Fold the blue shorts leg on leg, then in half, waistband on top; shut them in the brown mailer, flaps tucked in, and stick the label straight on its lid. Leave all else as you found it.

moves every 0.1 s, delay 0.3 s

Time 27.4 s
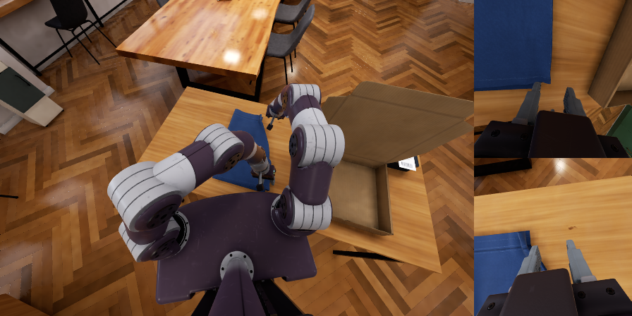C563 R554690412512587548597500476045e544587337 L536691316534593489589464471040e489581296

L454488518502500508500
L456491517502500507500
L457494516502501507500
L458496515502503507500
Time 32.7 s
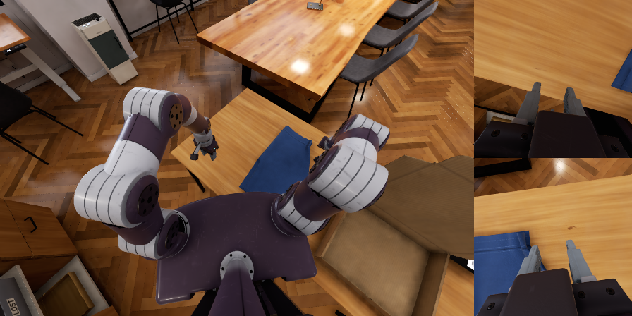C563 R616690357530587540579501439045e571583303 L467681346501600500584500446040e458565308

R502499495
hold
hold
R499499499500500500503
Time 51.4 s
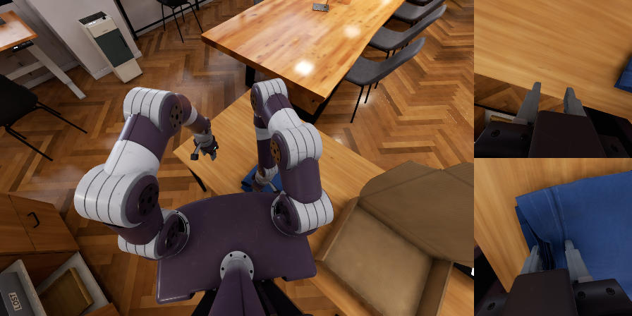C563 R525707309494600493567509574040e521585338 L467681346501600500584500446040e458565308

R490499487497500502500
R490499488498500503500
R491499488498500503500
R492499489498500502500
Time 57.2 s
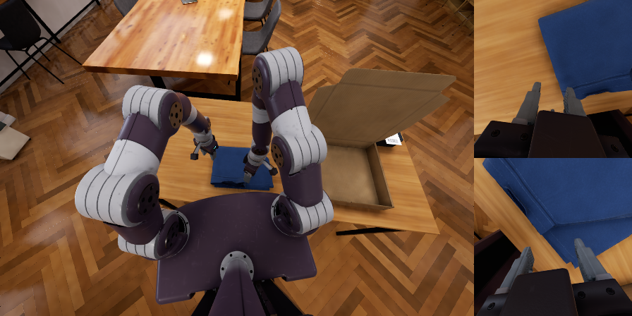C563 R515687322490599489552514584070e522559327 L467680346500600500584500446040e460564309

B496504464
B497503473
B499502485
hold
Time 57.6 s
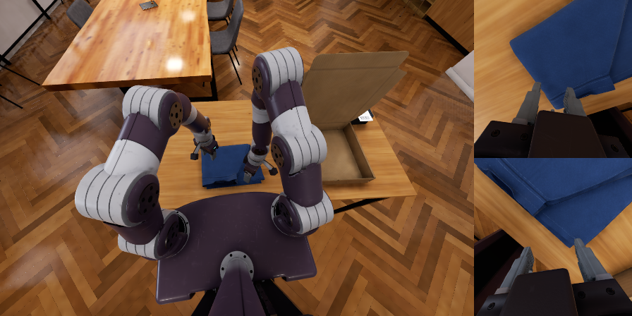C563 R515687322490599489552514584070e521559328 L467680346500600500584500446040e459564308

hold
hold
hold
R500499500502498499500 L499499499500501500504
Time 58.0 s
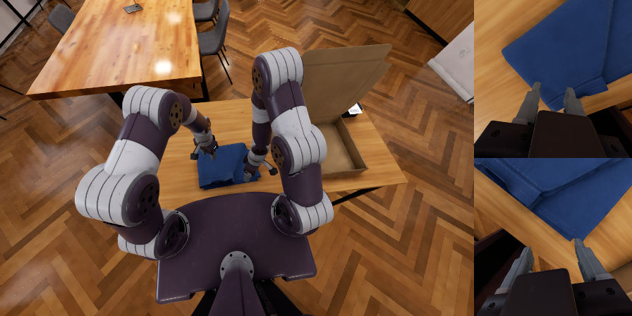C563 R515687322490599489552514584070e520559328 L467680346501600500584500446040e459565308

R500500503505497498500 L498500501500502500508
R499500505507495496500 L497501502500504500500
R499500506508493495500 L495501503499506500504
R498500507507491496500 L494502505499508500500
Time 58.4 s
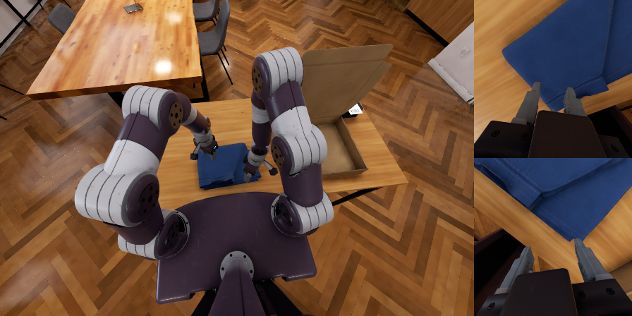C563 R515687322492599491551512585070e520559326 L467680346501600500583499445048e458565308

R498500507505491497500 L493503506499509499505
R497500511503491498500 L492504507499510499500
R495500516501492499500 L492504508499511500504
R493500522500491499500 L492504509499512500500
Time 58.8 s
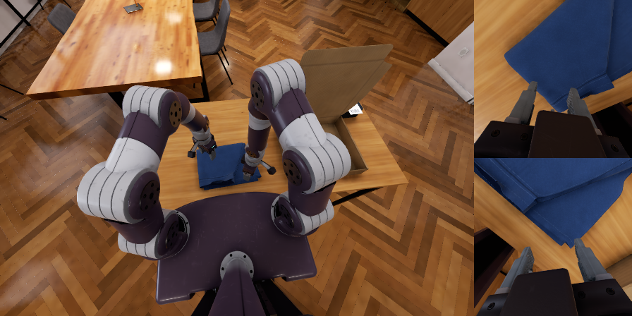C563 R514687326498600502541499591070e520560315 L465681348501600499578499437057e457567311

R492500525500491499500 L493504509499512499504
R493500522500493500500 L494503506499509499500
R494500516500495500500 L496502504499506500500
R495499513500496500500 L498502502499505500500
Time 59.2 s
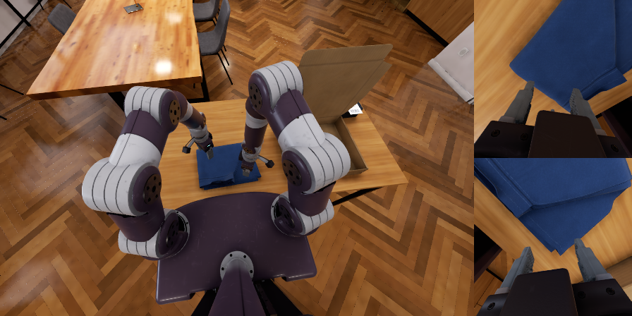C563 R512687334499600503529497596070e517560322 L461683352501600496566497425065e455570314

R495499512499497501500 L498501502500505500500
R494500514499496501500 L498501503500505500505
R491500523498494501500 L497503505499507500500
R489500529499492501500 L497506507499510499500
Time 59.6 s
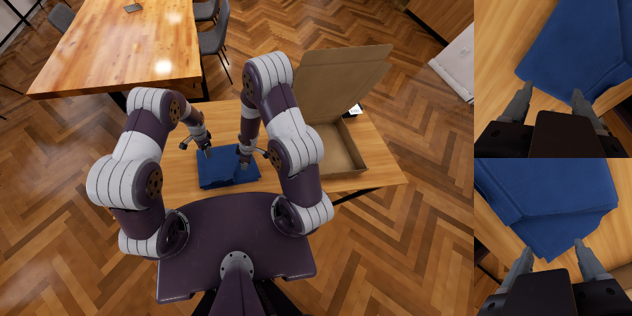C563 R510688341500600503522497598070e515561328 L460684354501600494558495419065e454571316

R489501530499491500500 L497508508499511499500
R490502528499491499500 L498509509499511499500
R490504525498491500500 L498511509498511499500
R490508523497491500500 L498513509498511498500
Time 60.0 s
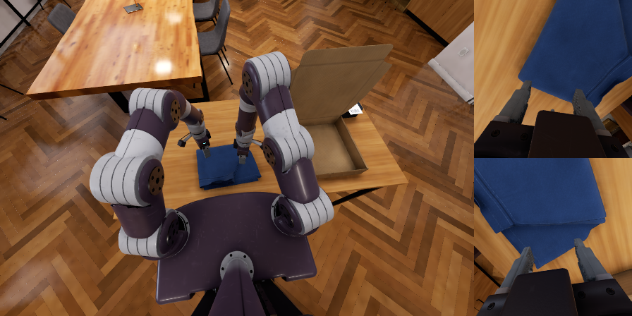C563 R507688350499600501514499599070e515563330 L458686356501600493550493414070e454574318

R490512522496490500500 L499515510498512498500
R490515522495490500500 L499515509498512498500
R490516519495491500500 L499513508499510499500
R492515516495492500500 L499511507499508499500
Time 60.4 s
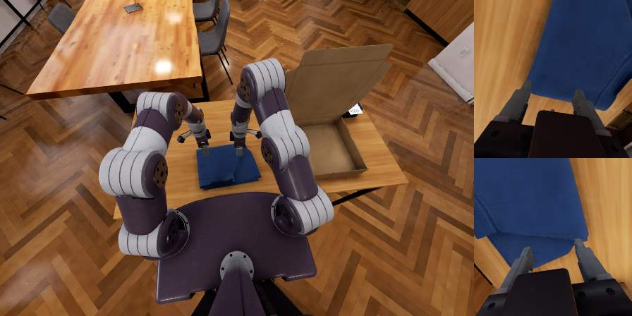C563 R503691362501600496499504600070e514573335 L457692361502599489532489406070e453583323

R494512511496494500500 L499508504499506499500
R496508507498497500500 L499505502500504499500
R498503503499498500500 L500502501
hold
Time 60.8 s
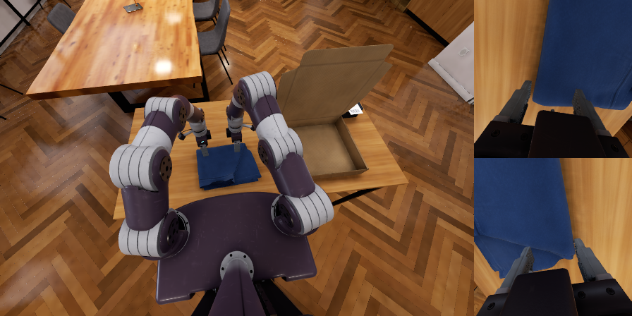C563 R499698370502599488486512598070e513584340 L457698364502599486518486403070e453589326

hold
hold
hold
R500501499 L500501499
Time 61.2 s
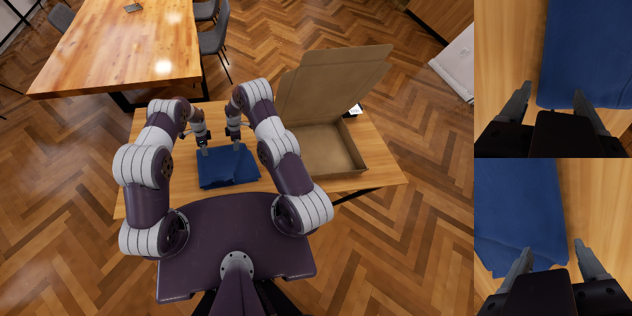C563 R498700372503599486484514598070e512587340 L457699365502599486516486402070e453590327

R500504499 L500504498
R501507498 L501507498
R501509498 L501509498
R500511497 L501511498
R500513497 L501512498
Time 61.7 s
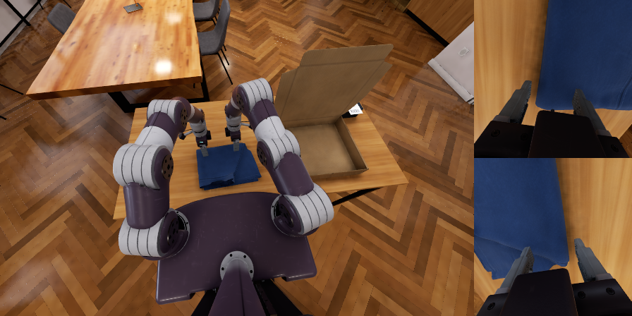C563 R498701372503599486484514598070e512588341 L457700365502599486516486402070e453591327

R500512497 L501512498
R501511498 L501511498
R501508498 L501508498
R501505498 L501504499
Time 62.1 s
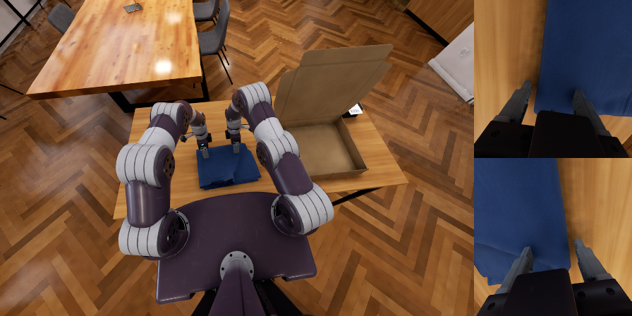C563 R498706371503599486484514598070e512591341 L457705364502599486516486402070e453594328

hold
L500502499
hold
hold
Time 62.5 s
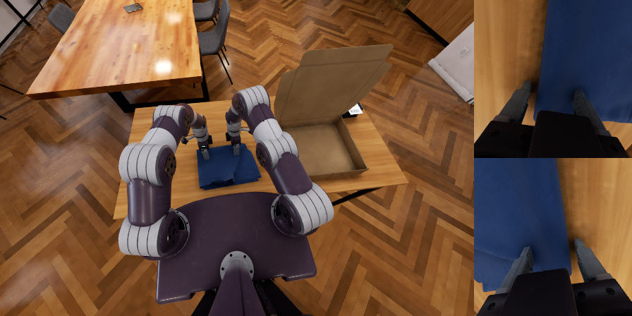C563 R498710371502599486484514598070e511594342 L457708364502599487516487402070e453597328

R501500497500500500492 L501501497499500500492
R501500495499500500484 L501501495499500500484
R501500495 L501500493498500500500
R501499495499500500490 L501499493498500500490
R501499493498500500490 L501499493498500500490
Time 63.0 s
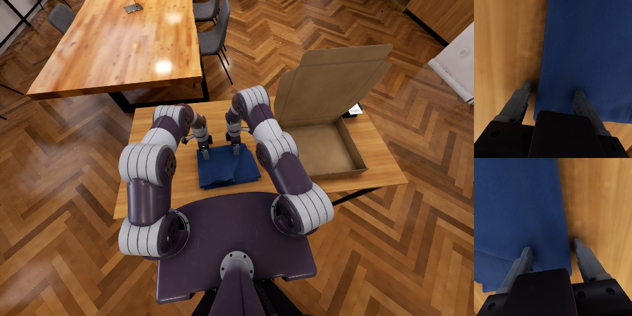C563 R499710370503599486484514598062e511594342 L457708365502599487516487402065e453597328

R501499494498500499490 L501499494498500499490
R501499495497500499490 L501500494497500499490
R501500495497500500493 L501500494496500499493
R501500495497500500500 L501500494
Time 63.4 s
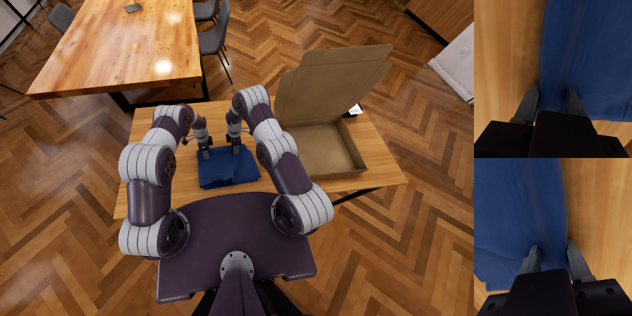C563 R499710368503599484484517597036e511593342 L458708362502599484516484403035e453597328

R502501494498500499490 L501500494498500500490
R502500494498500499490 L501500494498500500490
R502501493498500500490 L501501494498500500490
R501502495499500500490 L500501495499500500490
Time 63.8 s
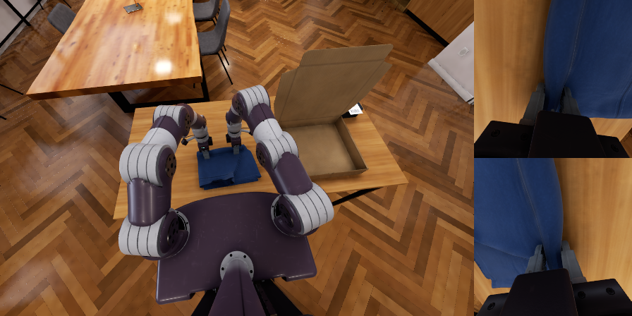C563 R499709366503598480484520597029e511594342 L458708360504598480516480403028e453597328

R501503497500500499491 L500503497500500500493
R501503498500500499491 L500502498500500500493
R501503498500500500492 L500502498499500500493
hold
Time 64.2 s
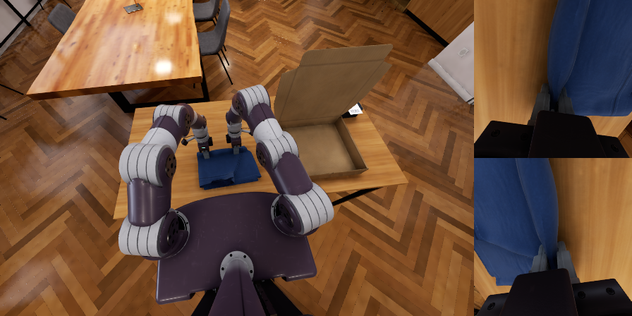C563 R499709365503598478484522596017e511593342 L458707359504598478516478404014e453597329

hold
hold
hold
hold
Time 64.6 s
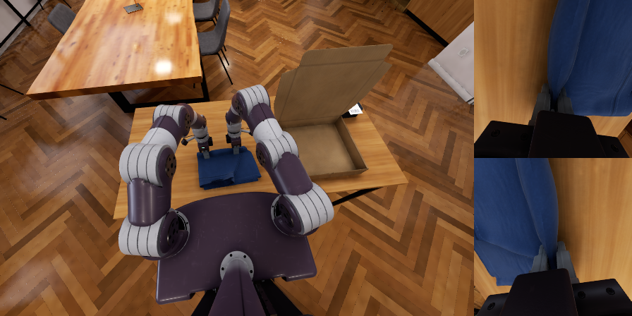C563 R499708365504598478484522596016e511593342 L459707359504597478515477404013e453597329

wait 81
R501501498 L500501498501500501500
R501498498501500500500 L500498497
R502494497502501500500 L500493497502500501500
R502489496502501500500 L500489497503500500500
R501485496503500501494 L500485497503501500500
R501482496504500501494 L500482498504501501500
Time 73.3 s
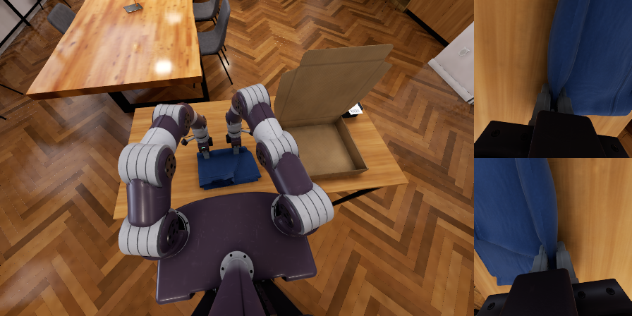C563 R499708364503598479484521596013e511592341 L459706358503598478516478404013e453596328

R501480497504501500494 L500480497504501501500
R502480496504501500500 L500480496504501501500
R502479495504501500500 L500479496504501501500
R502478493505501501500 L501477494504501501500
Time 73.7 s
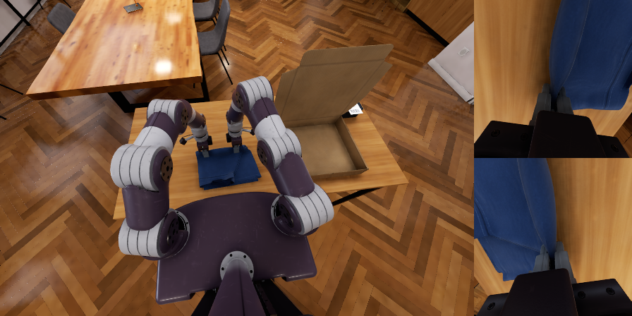C563 R500700363502599484486516598012e512583339 L459699357503599484514484402012e454587324

R501474491505501501500 L501473491505501501500
R502472488505501500500 L500471489505501501500
R502470487506501500500 L500469488506501501500
R502468487506501501500 L501468487506501501500
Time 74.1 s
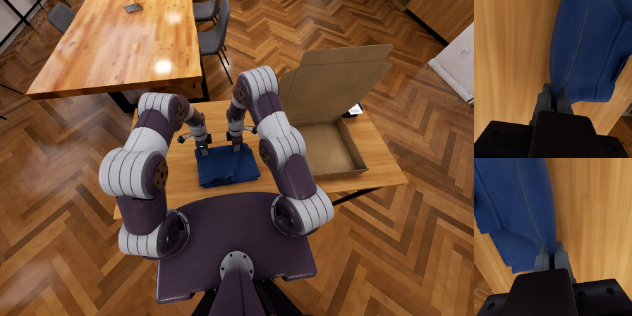C563 R500691360501600491487509599011e513572334 L459690355501600491513491401012e454576318

R503467487506501501500 L501467488506501501500
R503467487506501500500 L501467489505501501500
R502468490506501500500 L500467491505501501500
R502468492506501500500 L500467493506501501500
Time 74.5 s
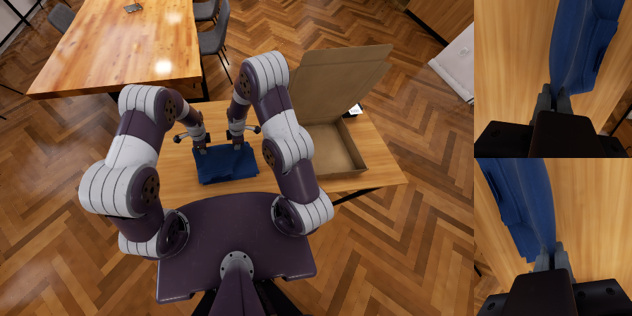C563 R500678355500600500488500599011e515558325 L460677350500600500512500401012e455563309

R502467494505500500500 L500467495506500501500
R501466496505500500500 L500466496505500501500
R501465497506500501500 L500464497505500501500
R502464497506500501500 L499463497506500501500
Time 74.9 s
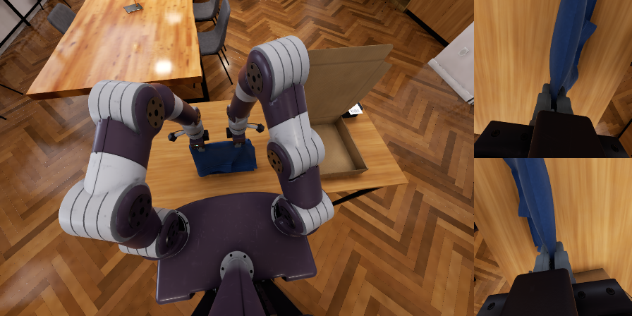C563 R501664352499600508489492599011e518547314 L460663348500600509511509401012e454553298

R502462497506500500500 L499462498506500501500
R501463497506500500500 L499463498506500501500
R501468498505500500500e507493484 L499467499505500501500e498483479
R502473499504500500500e511490479 L499472498504500501500e499484484
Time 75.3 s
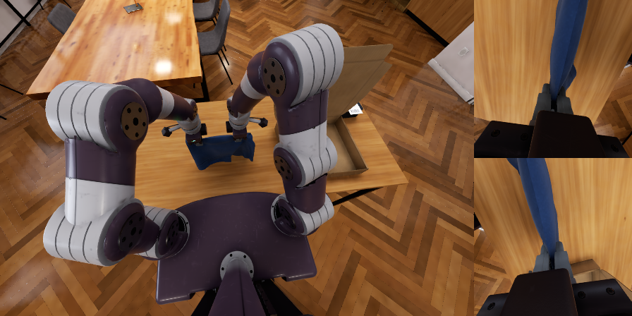C563 R501649351498599517489483598011e523538302 L460648347499599517511517402012e453545286

R502479500504500500500 L500479500503500501500e499489488
R502486499 L500486500502500501500e499494491
L499491499e500496495
Le500498498
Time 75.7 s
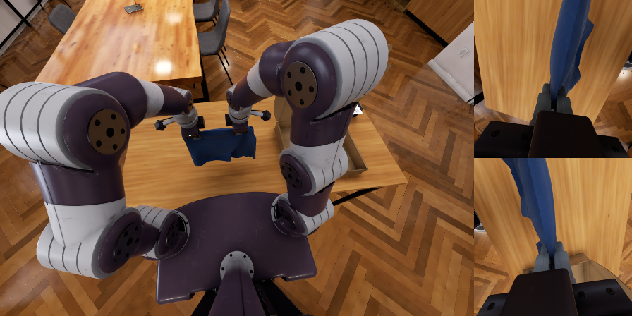C563 R501638351497597523489477597011e528533293 L460637347498597523510523403012e452539279

hold
R501499499
hold
hold
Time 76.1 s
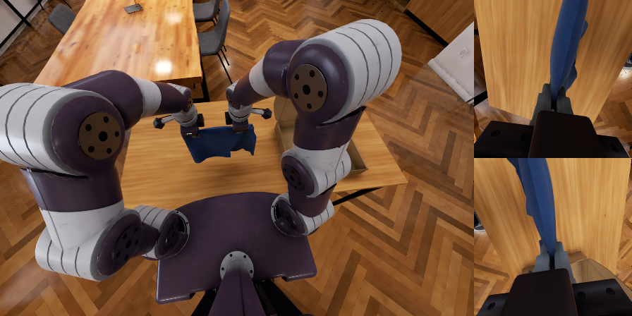C563 R501637351497597524489476597011e528533292 L460635346498597524510524403012e452538278

hold
hold
hold
hold
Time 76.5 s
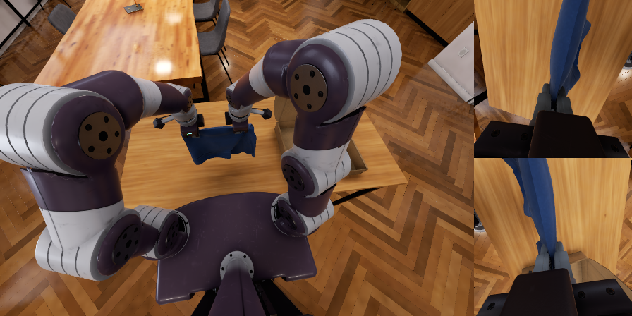C563 R501637351497597524489476597011e528533292 L460635346498597524510524403012e452538278

hold
hold
hold
hold
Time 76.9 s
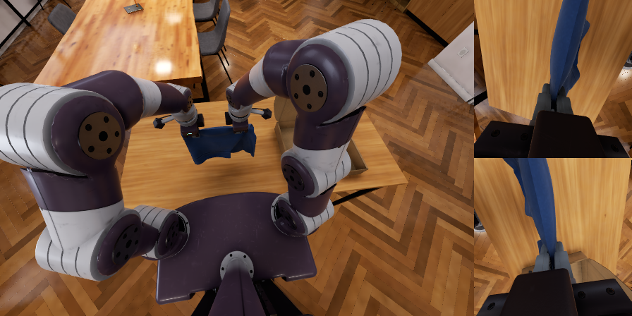C563 R501637351497597524489476597011e528533292 L460635346498597524510524403012e452538278

hold
hold
hold
hold
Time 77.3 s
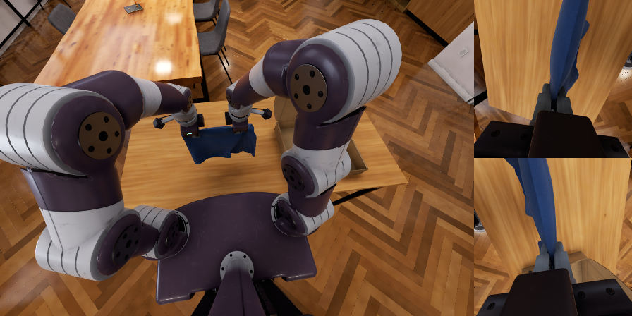C563 R501637351497597524489476597011e528533292 L460635346498597524510524403012e452538278

hold
hold
hold
hold
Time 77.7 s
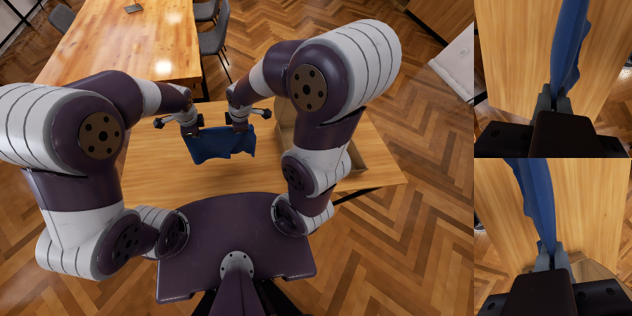C563 R501637351497597524489476597011e528533292 L460635346498597524510524403012e452538278

hold
hold
hold
hold
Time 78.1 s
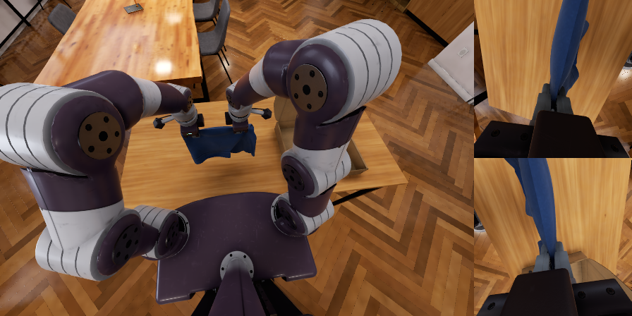C563 R501637351497597524489476597011e528533292 L460635346498597524510524403012e452539278

hold
hold
hold
hold
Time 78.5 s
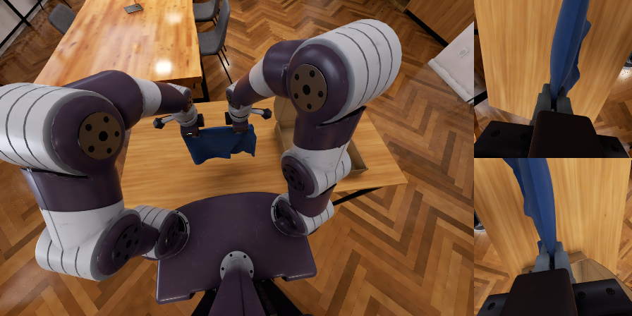C563 R501637351497597524489476597011e528533292 L460635346498597524510524403012e452539278

hold
hold
hold
hold
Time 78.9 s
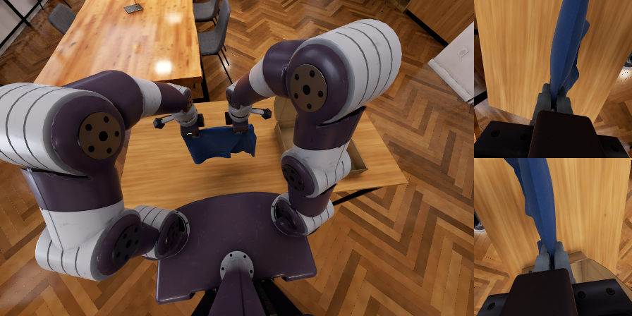C563 R501637351497597524489476597011e528533292 L460635346498597524510524403012e452539278

hold
hold
hold
hold
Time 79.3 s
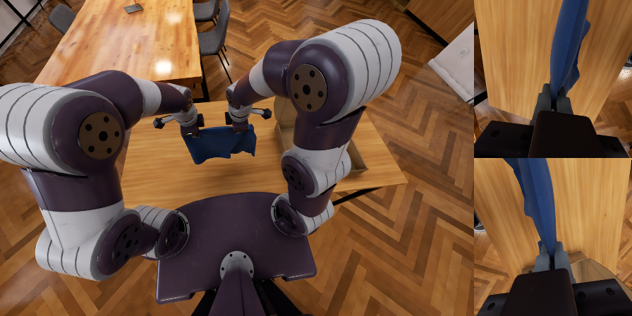C563 R501637351497597524489476597011e528533292 L460635346498597524510524403012e452539278

hold
hold
hold
B500496500
B500489500
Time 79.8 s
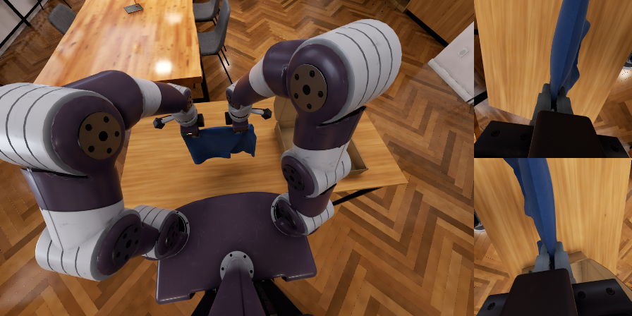C563 R501637351497597524489476597011e528533292 L460635346498597524510524403012e452539278

B499480500
B499472499
B498463499
B498456499
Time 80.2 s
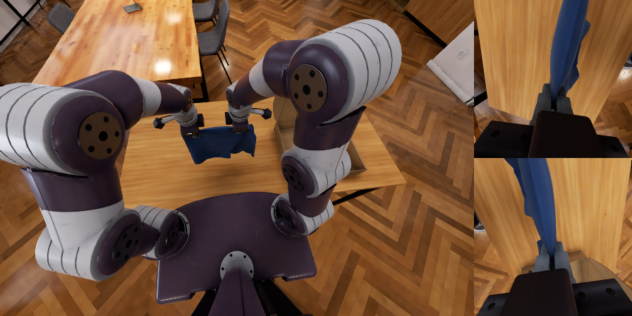C563 R501637351498597524489476597011e530533292 L461636346498597524510524403012e453538278

B498449499
B498444499
B498438499
B497434499
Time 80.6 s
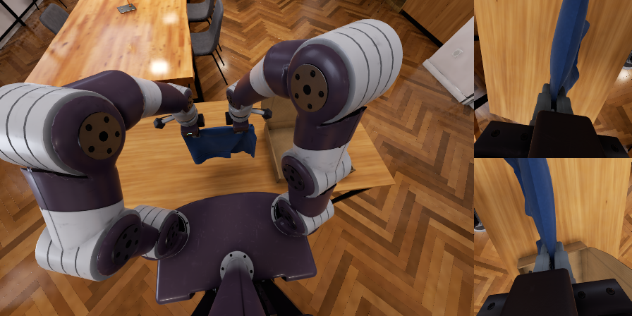C563 R501637351497597524489476597011e529533292 L461635347498597524510524403012e452538278

B497432499
B497430499
B497429499
B497428499
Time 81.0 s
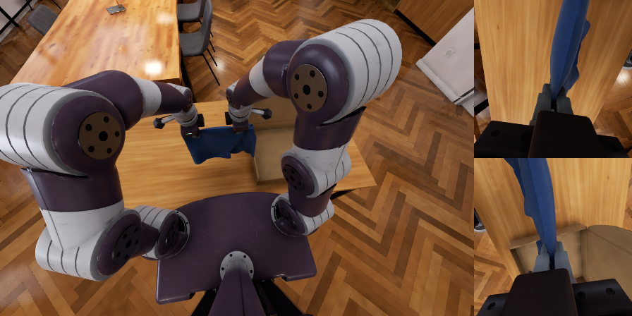C563 R501637351497597524489476597011e528533292 L460636346498597523510524403012e452538278

B497429499
B497431499
B498435499
B498439499
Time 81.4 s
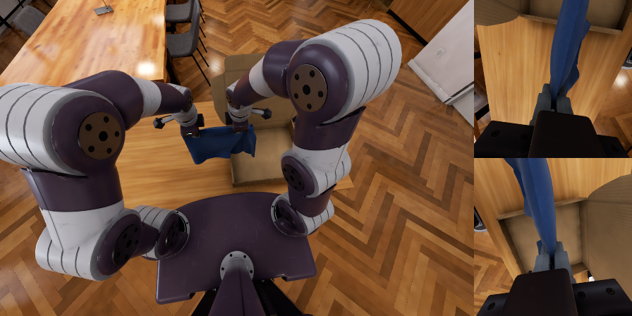C563 R501637351497597524489476597011e528533292 L460635346498597524510524403012e451539278

B498445499
B498451499
B498458499
B498465499
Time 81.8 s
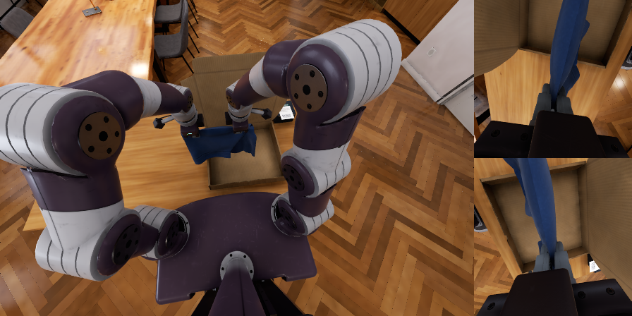C563 R500637351497597524489476597011e527533292 L460635346497597523510524403012e451539278

B499473500
B500482500
B500490500
hold
